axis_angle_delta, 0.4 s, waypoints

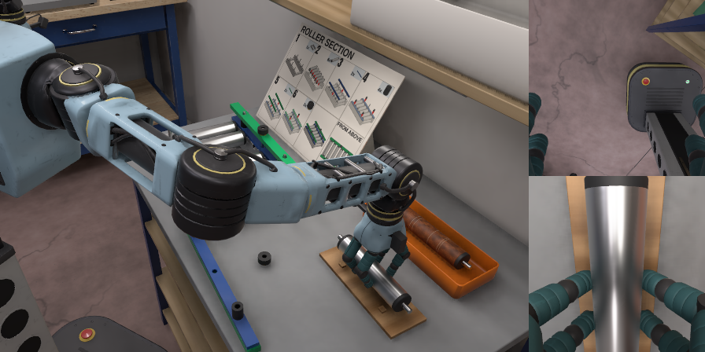R 251 -664 846, 0 0 -100, 83 -55 0, 30, tips 19 -23 130, 19 24 130, -19 23 130, -19 -23 130. L 330 289 994, 0 0 -100, 0 -100 0, 112, tips 19 66 131, 19 -66 131, -19 -66 131, -19 66 131. Base. Camera -351 -765 1482, 71 39 -59, 48 -88 0

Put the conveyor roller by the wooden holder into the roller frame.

right position: 0.0 0.0 3.2; rotation: 0.57 -0.25 -0.78 0.1; gripper: 1.5; thumb: 0.0 3.0 -1.5; index: 0.0 -4.5 -2.8; middle: 0.0 -4.5 -2.8; ring: 0.0 4.4 -2.8
left position: 0.0 0.1 0.0
base: 0.0 0.0 0.0
